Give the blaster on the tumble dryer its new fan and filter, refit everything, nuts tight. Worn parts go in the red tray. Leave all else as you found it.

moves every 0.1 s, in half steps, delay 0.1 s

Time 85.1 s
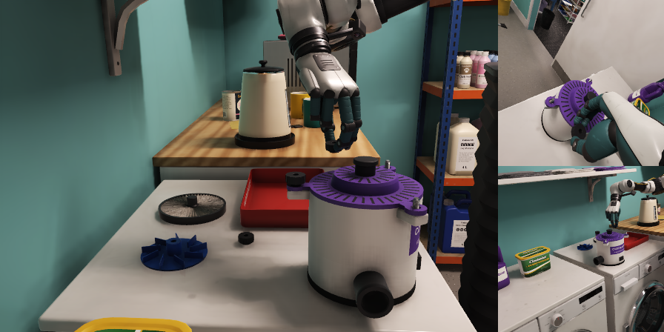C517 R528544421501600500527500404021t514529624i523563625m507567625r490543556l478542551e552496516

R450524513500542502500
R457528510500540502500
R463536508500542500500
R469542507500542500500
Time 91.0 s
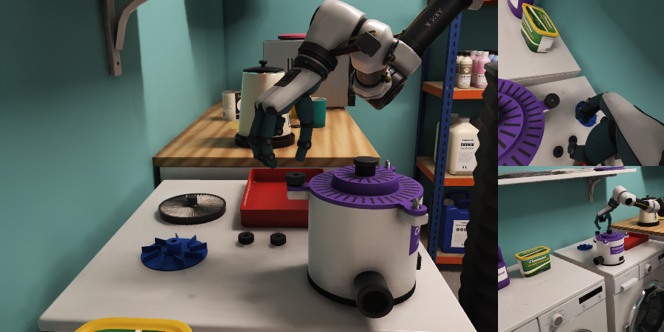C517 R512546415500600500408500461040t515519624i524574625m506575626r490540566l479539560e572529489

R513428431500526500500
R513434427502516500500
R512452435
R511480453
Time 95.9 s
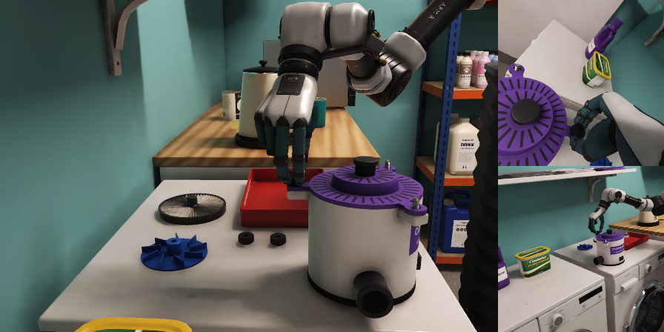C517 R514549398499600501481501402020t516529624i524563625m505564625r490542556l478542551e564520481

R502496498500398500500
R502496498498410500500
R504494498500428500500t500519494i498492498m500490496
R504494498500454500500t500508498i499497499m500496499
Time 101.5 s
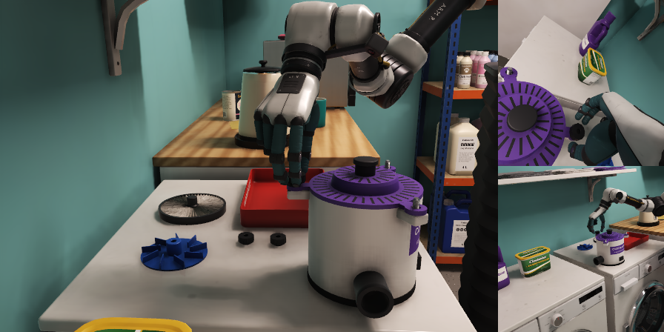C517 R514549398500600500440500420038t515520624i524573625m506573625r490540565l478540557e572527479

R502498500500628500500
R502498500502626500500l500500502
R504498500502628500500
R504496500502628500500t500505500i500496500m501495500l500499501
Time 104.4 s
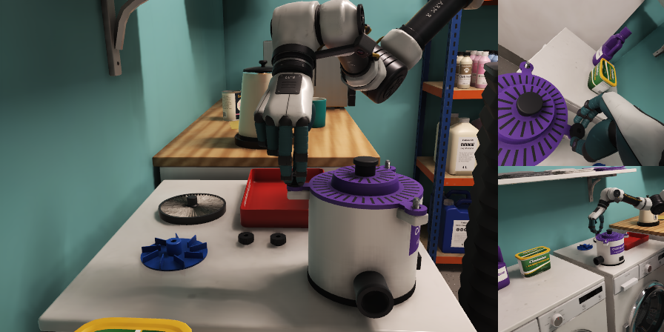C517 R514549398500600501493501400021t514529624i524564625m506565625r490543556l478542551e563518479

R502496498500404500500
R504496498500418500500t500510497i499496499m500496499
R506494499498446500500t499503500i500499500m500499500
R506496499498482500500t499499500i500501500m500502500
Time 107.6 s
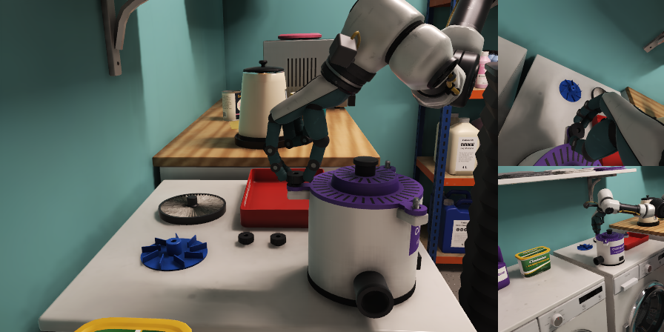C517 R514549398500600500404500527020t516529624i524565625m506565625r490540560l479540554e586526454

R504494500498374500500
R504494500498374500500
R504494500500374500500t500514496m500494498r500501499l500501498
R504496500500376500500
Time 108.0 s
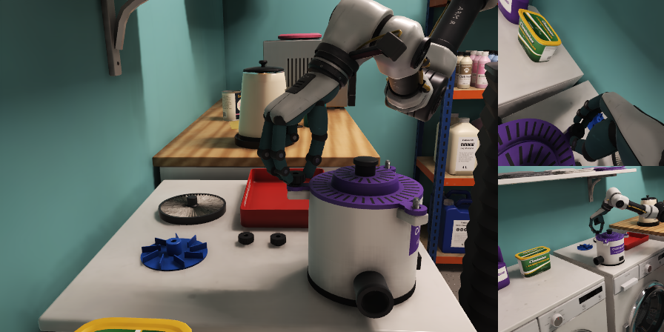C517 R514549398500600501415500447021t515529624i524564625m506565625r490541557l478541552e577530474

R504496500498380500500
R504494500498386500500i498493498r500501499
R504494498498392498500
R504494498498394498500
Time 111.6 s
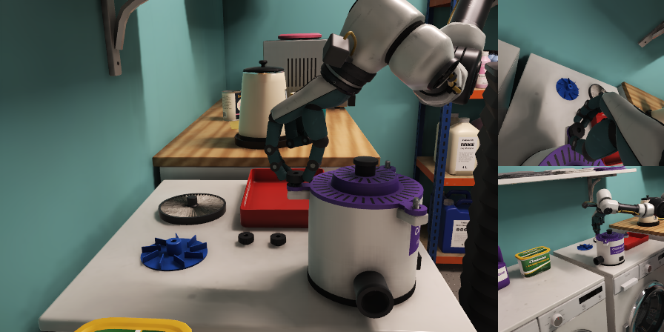C517 R514549398500600500406500535021t516529624i524565625m506566625r490540560l479540554e586524449

R502494500500374500500r500501497l500501498
R502494500500374500500
R502494500498372500500
R502494500498374500500r499501499l500501499
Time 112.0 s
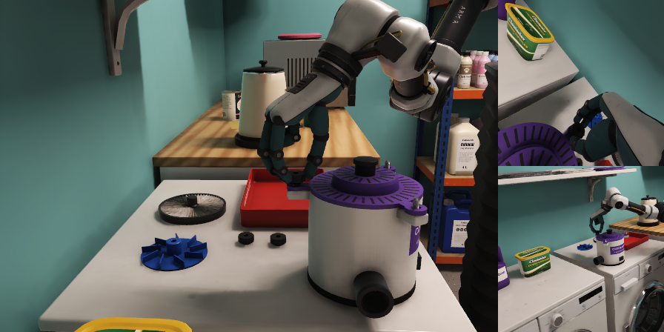C517 R514549398500600501411500454021t516529624i524565625m506565625r491541557l479541552e580530469

R504494500498374500500
R504494498498380498500
R504494498498386498500r500502499
R502494498498390498500
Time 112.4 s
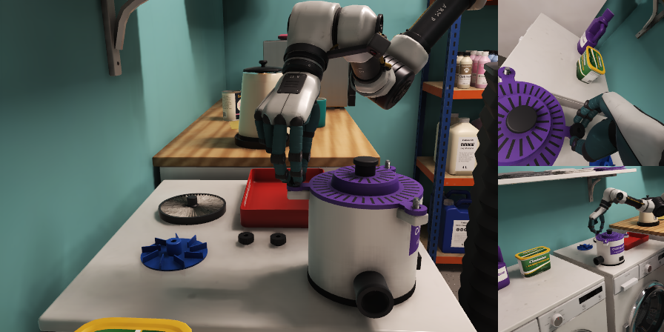C517 R514549398500600501471501404021t515529624i524564625m506565625r490542556l478541551e567523482

R504494498498394500500
R502494498500398500500
R502494498500406500500
R504494498498422500500t500509498i499497499m500497499
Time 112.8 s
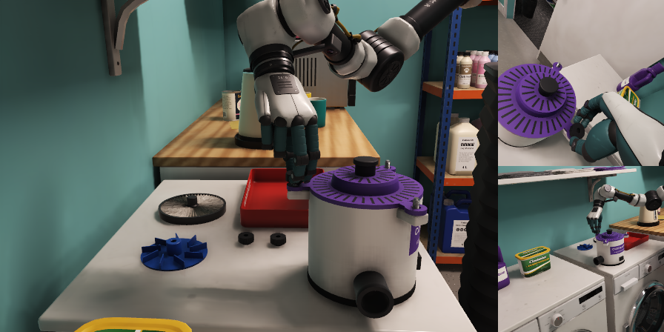C517 R514549398499600501536501407021t516528624i524564625m506565625r490543556l478541551e561513471

R506494499498452500500t499502500i500499500m500499500
R506494501500492500500t499499500i500502500m500502500
R504494500502538500500t499497499i500504500m500505500
R504496502502572500500t499495499i500508500m500508500r500499501l500499501
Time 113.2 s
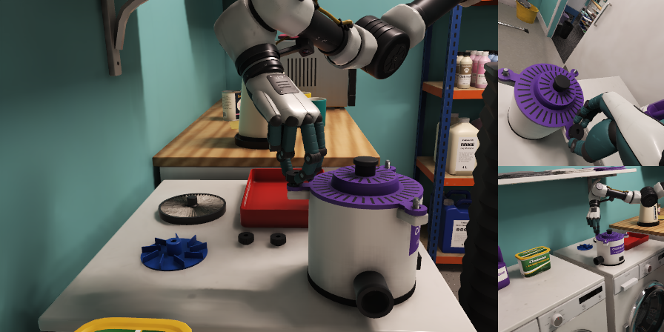C517 R514548398500600500547500412027t516525625i524566625m506566625r490543556l478541551e560510468

R504498502500594500500t499495499r500500503l500499504
R506498503498600500500m500504500r500499505l500499503
R504496502498606500500t500499500r500499503l501499506
R504496500500608500500i500501500r500497504
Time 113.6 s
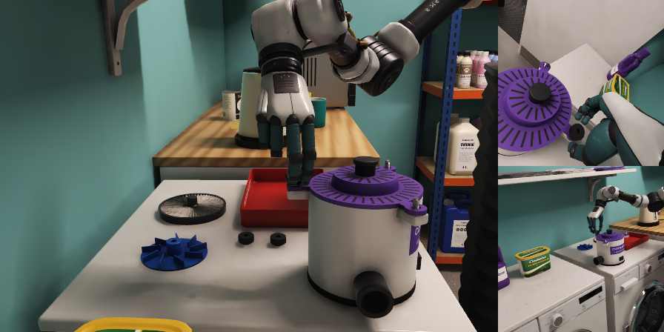C517 R514548398500600500485500401038t515520624i524572625m506573625r490542560l478540555e564521482

R504498498500612500500r500499504l501499504
R504498498500618500500r500499505
R502498498500624500500r500500502
R502498500502626500500r500500502
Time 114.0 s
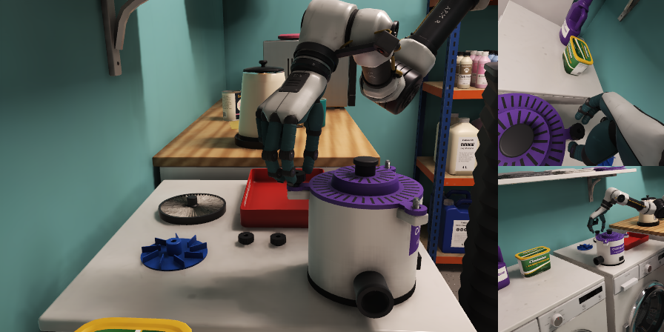C517 R514548398500600499421500439038t515520624i524573625m506573625r490540565l479539559e576530474

R502498500502628500500
R504498500502628500500m500499500
R504498500502626500500t500504500i500496500m500495500
R504498500504626498500
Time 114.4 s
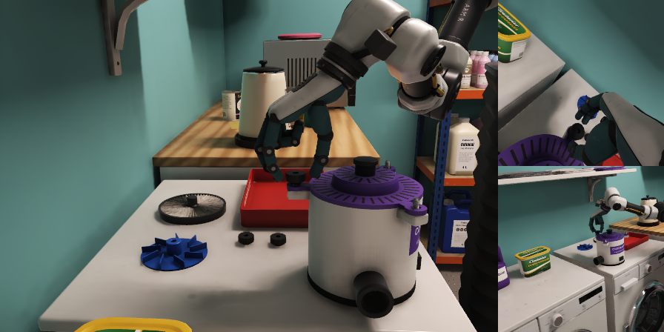C517 R514549398500600498402500518036t515521624i524572625m506572625r490540566l479539559e586527454

R504496500504618498500i500496500m500495500
R504494500502602500500t500503500i500496500m500495500
R506494503502570500500i500496500m500495500
R506494505502536500500t500503501i500496501m500500499
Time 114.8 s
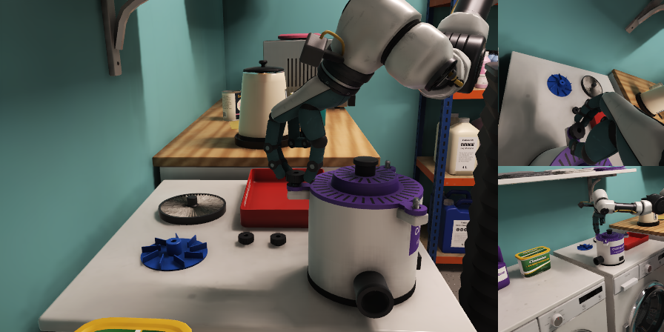C517 R514549398500600500435500576026t515525624i524567625m506567626r490540566l479539559e584511438

Rt500503500i500496500m500501499
Rt500504500i499500500
Rt500505500
R504496500t500504499i499495499m500498500r500500499
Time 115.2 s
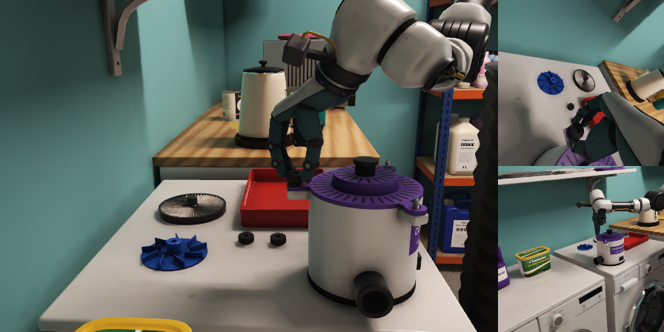C517 R514548398500600500438500578024t516528625i524567626m506567625r490540566l479539559e584510437

R504496500500496500500t500508498i499491498m500496499r500500497l500500498
R502496502500486500500t500513496i499489497m500493498
R502496502498464500500t500511497m500495498r500500497l501500497
R504496500498438500500t500509497i499492498m500497499r500500497
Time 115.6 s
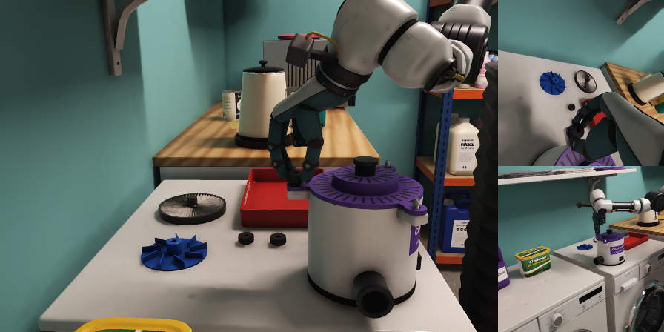C517 R514548398500600500431500572021t515529624i524565625m506565625r490540563l479539557e585513439

R504496500500412500500t501508498i499493498r500500497l501501497
R504496500500392502500r500500497
R502496500500380502500r500500497l500500498
R502496500500376500500l500500498
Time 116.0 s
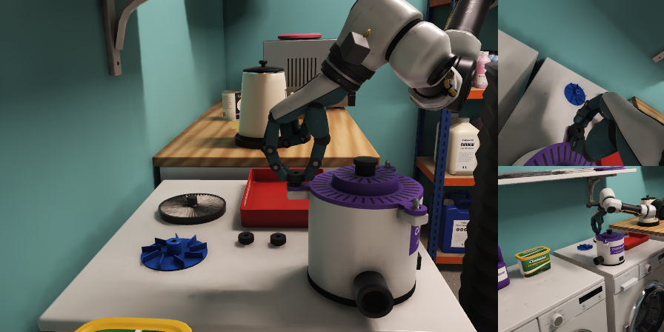C517 R514548398500600500401500515021t515529624i524565625m506566625r491540560l479540554e586527454

R502496500500374500500r500501498l500500498
R504496500500374500500
R504496500498374500500
R504496498500376500500t502510497r499501499l500501499
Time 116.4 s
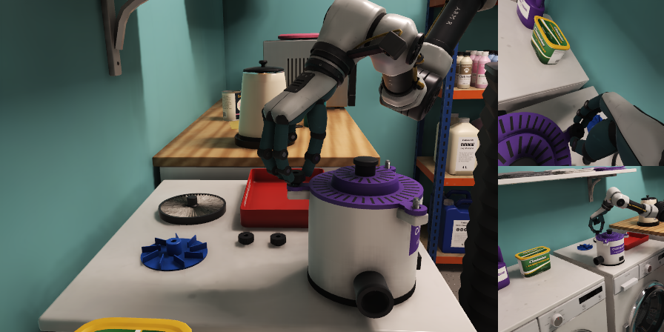C517 R514548398500600501422500437021t515528624i524564625m506565625r491541558l479540552e576529474

R504496498498380500500t502512497i499492498m500497499
R504496498498386498500t502514496m499496499r499501499l500501499
R504494498498390498500t502512497i499493498m500497499r500501499l500501499
R504496498500394498500t502513496i498492498
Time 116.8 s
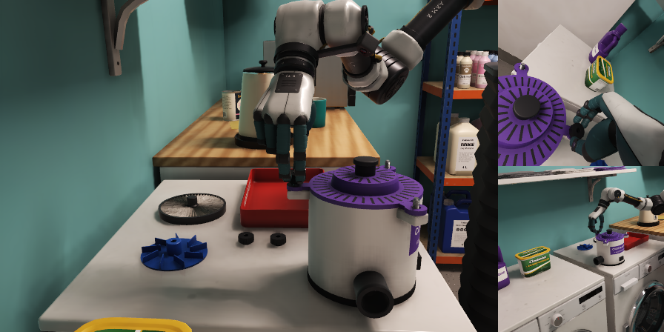C517 R514548398500600501488501401021t515529624i524564625m506565625r490542557l478541551e564520481

R504496498500398500500r500501499
R504496498500404500500t501514496
R506494499498420500500t500508498i499495499m500498499
R506494499498452500500t500501500i500499500m500499500
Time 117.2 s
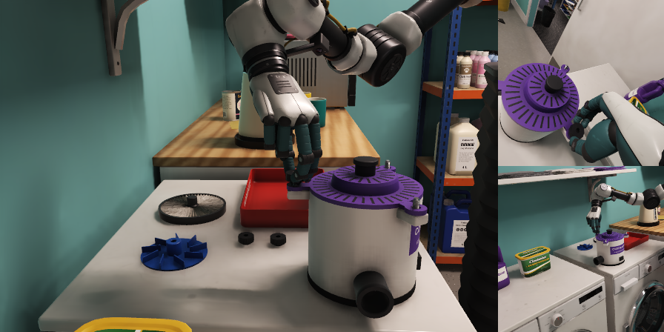C517 R514548398500600500548500412021t516528624i524564626m506565624r490543556l478542551e560510467

R506496501500492500500t500499500i500502500m500502500
R504496502502538500500t500497500i500504500m500505501
R504498502502572500500t499495500i500509500m500508501r500499502l500499501
R504498504500594500500t499495500r500497503
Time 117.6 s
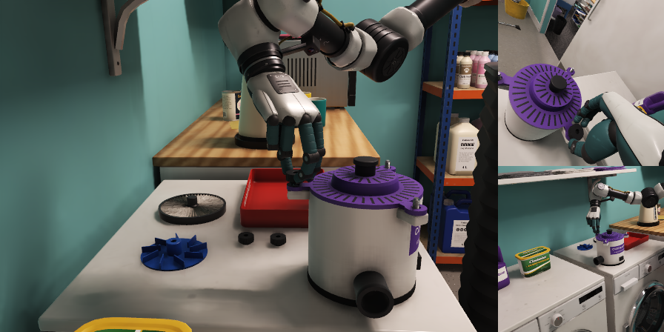C517 R514548398500600501535501406030t516523624i524569626m506569625r490542556l478541551e561513472

R506496503498602500500r500498506l500499504
R504496500498604502500t500499500r500499504
R504496498500606500500m500501500r500500503l501499506
R504498498500614500500r500500502l501499504
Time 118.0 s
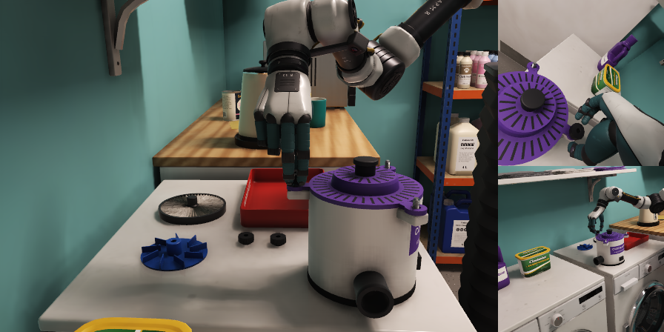C517 R514548398500600500468500405038t515520624i524573626m506573625r490540562l478540556e567523482

R504498498500620500500r500500502l501499504
R504498498500626500500r500500502
R502498500502626500500r500500502
R502498500502628500500r500500502
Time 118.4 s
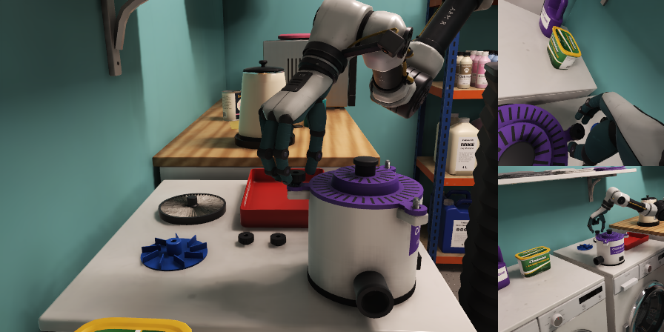C517 R514548398501600499409500457038t515520624i524573626m507573625r490540564l479539559e580530469

R504498500502626500500t500502500i500498500m500499500
R504496500502626500500t500505500i500494500m500495500
R504496500502626500500t500505500i500494500
R504496500504616500500t500505500i500494500m500495500
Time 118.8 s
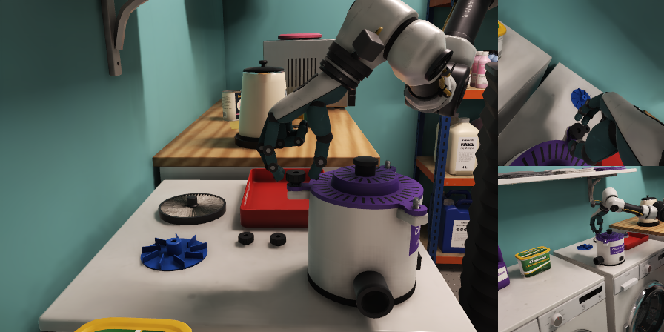C517 R514548398500600499407500537029t515524624i524568626m506569625r490540566l479539560e586523449

R504496500502604498500t500504500i500494500m500495500
R506494503502572500500t500504500i500494500m500495500
R506494505502536500500t500505500i500499500m500499500
Rt500503499i499497499m500497499
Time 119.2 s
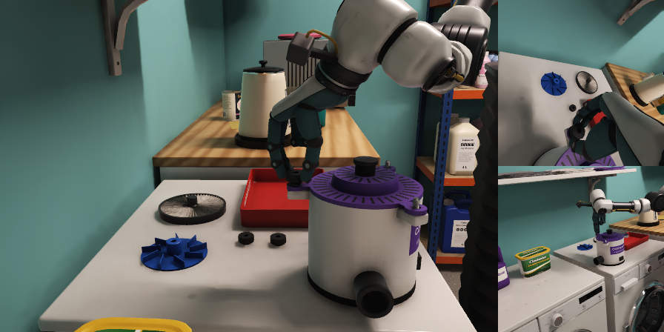C517 R514548398499600500438499578023t515528625i524564626m507567626r490540566l479539560e584510437

Rt500508498i499494498m499495498r500500499l500500499
R506496503t500513496i498491497m499492497r500500497l500500497
R506496503500492500500t500514496i498490497l501500497
R506496501500466500500r500500497
R506496503500434498500r500500497l501501497
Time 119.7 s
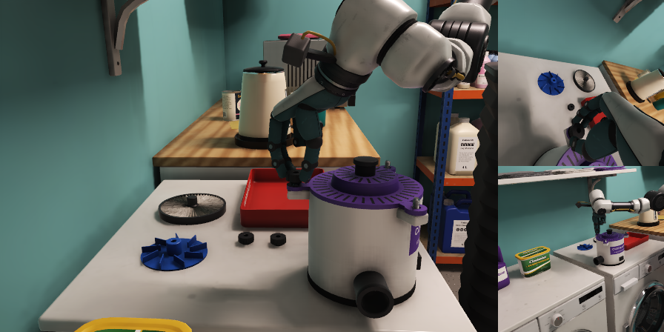C517 R514548398499600500436499577021t516529624i524564626m506565625r490540563l479539557e585512439

R504496502500402498500
R504496502500382500500r500500497l500500498
R504496502500372500500r500501497l500500498
R504496502500370500500
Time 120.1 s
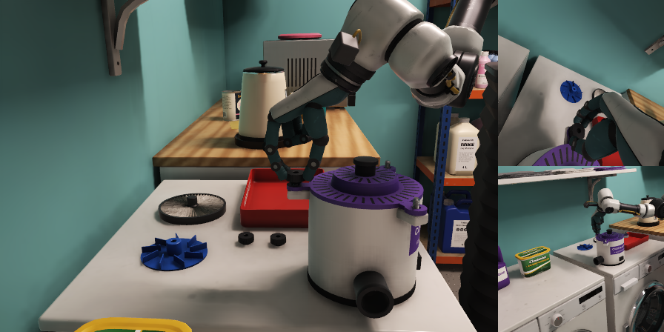C517 R514548398500600500403500525021t516529624i524564626m506565625r490540559l479539554e586527454

R504496502500370500500
R504496502498372502500r500501498l500501499
R504494500498370500500
R504494500498372500500
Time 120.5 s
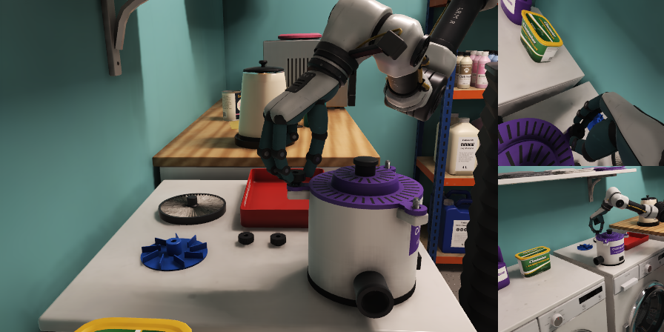C517 R514548398500600500417500445021t516529624i524563626m506565625r490541557l479540552e576529474

R504494500498378500500t499514496i499492498r499501499l500501499
R504494500498384502500
R504494500498388502500
R504494500498390502500
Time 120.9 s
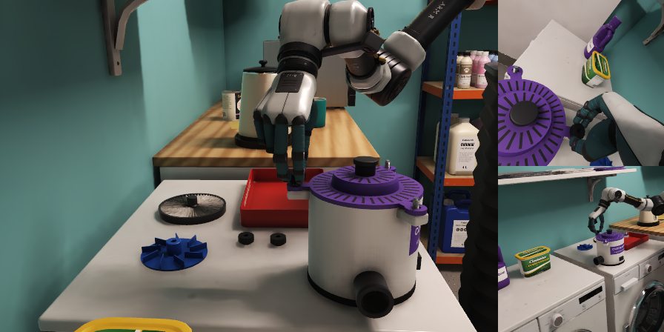C517 R514548398500600501479501402021t515528624i524563626m506565625r490542556l478541551e564520481

R502494500498394500500
R502494498498402500500
R504494498498424500500
R504490498498456500500
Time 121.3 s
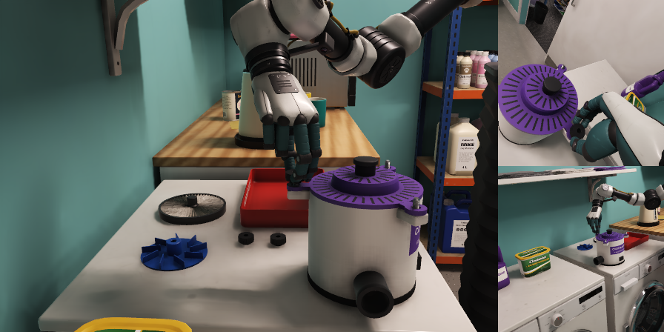C517 R514548398500600501544501410020t514529624i524563626m506565625r490542556l478542551e560509467

R504488498
hold
hold
hold
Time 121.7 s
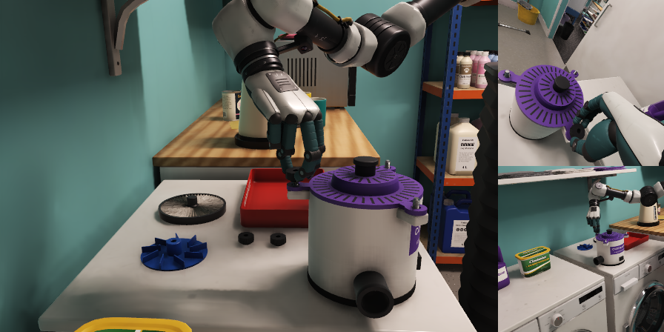C517 R514547398501600501554500416020t514528624i524562626m506565625r490542556l478542551e560507465

hold
R504492500500502502500
R504488500500504502500
R504482500498508502500
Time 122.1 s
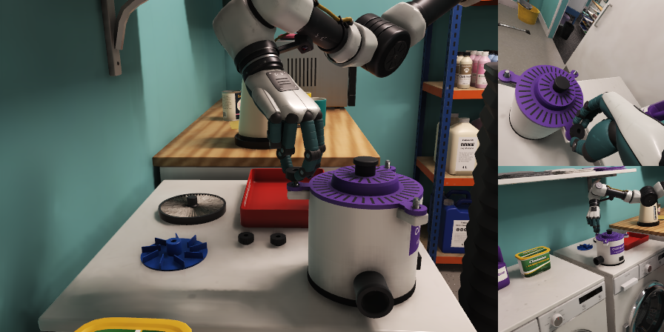C517 R514547398500600501554501416020t514528624i524562626m506565625r490542556l478542551e560508465

R504480500498510500500t502515496r500501500
R502476502500514500500
R502474504500520500500
R499466512500528500500
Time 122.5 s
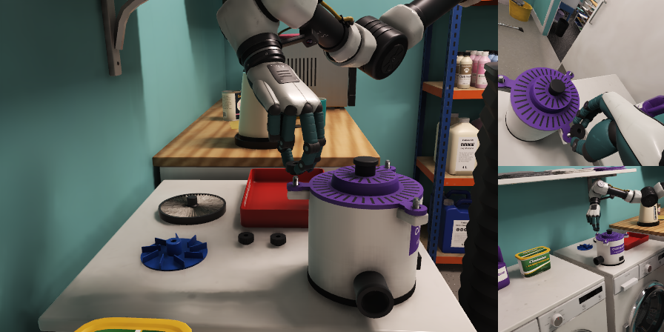C517 R514544398500600500547500412020t514528624i524562626m506565625r490543556l478542551e560509468

R496462522500536500500
R490466535500540500500
R486478543500542500500
R483490549500542500500
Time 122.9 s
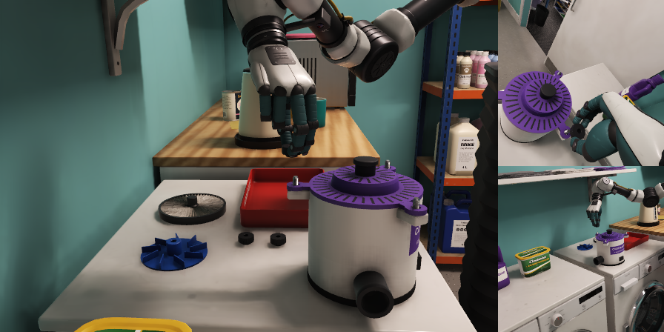C517 R512538402500600500525500403020t514528624i524562626m506565625r490543556l478542551e557511481

R481498548500542500500t503515496
R481504546500542500500
R479508546500542500500
R479510546500542500500
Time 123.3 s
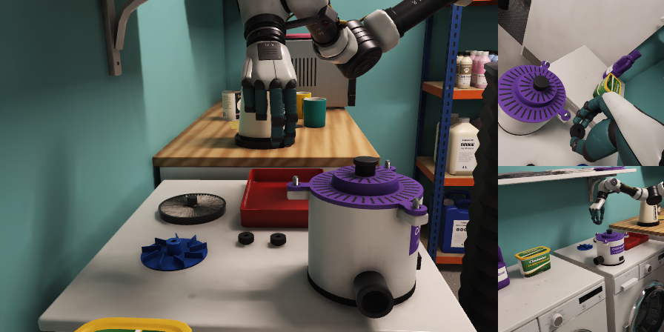C517 R508539411500600500497500400020t515528624i524563626m506565625r490543556l478542551e555509498

R477514546500542500500
R478516542500542500500
R478518540500542500500
R478518538500542502500
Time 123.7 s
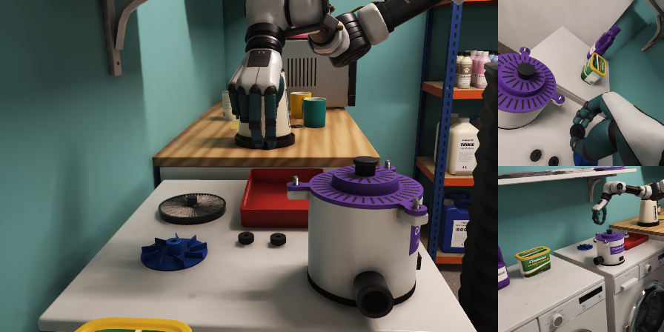C517 R503542420500600500470500405020t515529624i524563626m506565625r490543556l478542551e553503510

R476520536500542502500
R479522532500542500500
R479522530500542500500
R479524528500542500500
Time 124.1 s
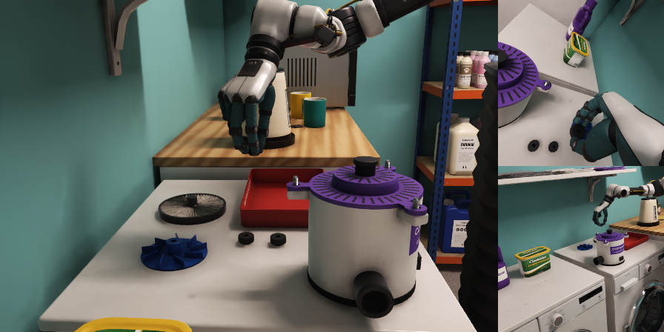C517 R499546427500600500445500417020t515529624i524563626m506565625r490543556l478542551e554501516

R479526528500542500500
R479528526500542500500t503515496i498492497
R478528524500542500500
R476532522500542500500
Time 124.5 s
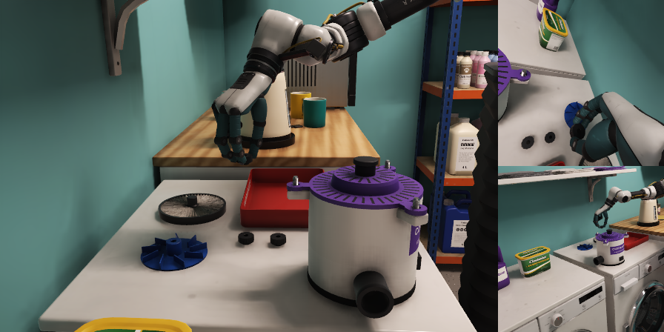C517 R494552432500600500424500435020t515528624i524563626m506565625r490543556l478542551e556506516

R476536522500542500500
R476540520502542502500
R476540518502542502500
R477544514502542502500
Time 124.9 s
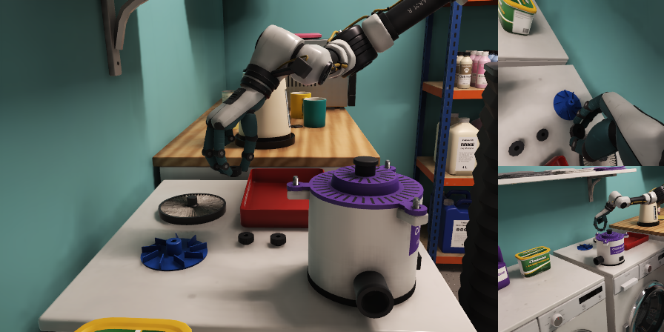C517 R489559436500600500409500459020t515528624i524563625m506565625r490543556l478542551e561516510

R477546512500542500500
R479550508500542500500
R479552506500542500500
R484556502500540502500
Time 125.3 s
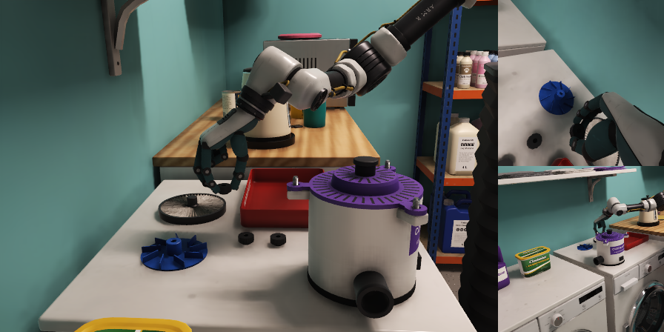C517 R484569438500600500401500486020t515528624i524563625m506565625r490543556l478542551e566524499

R486558501502536502500
R492556499502528502500
R496552498500520500500
R500542500500512500500
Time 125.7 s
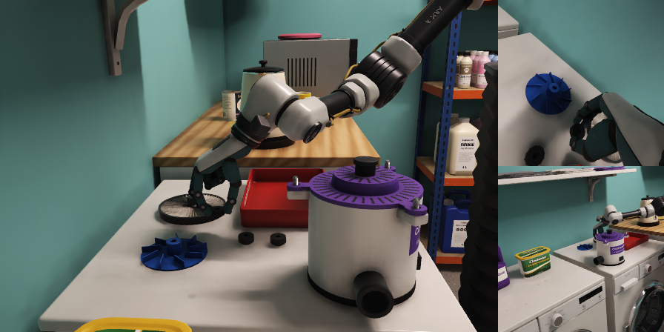C517 R481581438500600500400500508020t515528624i524563625m506565625r490543556l478542551e570527486

R502532502
R504514502500502502500
R504504500
Rt501515496m501495499
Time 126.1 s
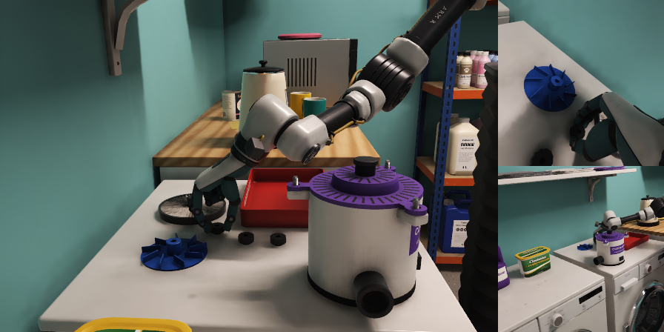C517 R481587438500600500401500512020t515528624i524563625m506565625r490543556l478542551e571527483

hold
hold
Rt501507498i499496499m500497499
Rt501500500i500499500m499500500
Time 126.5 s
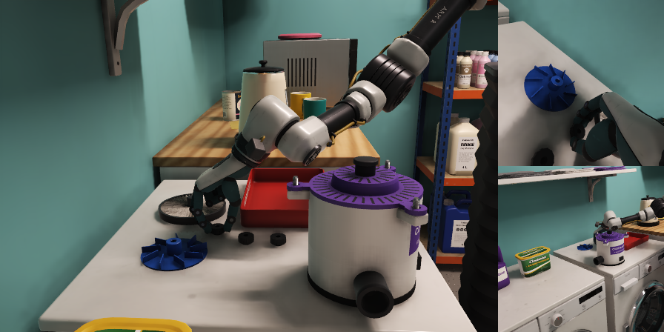C517 R481587438500600500401500512021t515529624i524563625m507566626r490543556l478542551e571527483

Rt501498500i500502500m499502500
Rt501496500i500504500m500504500
Rt500491500i500511500m500509500r500499502l500499501
Rr500500504l500499504
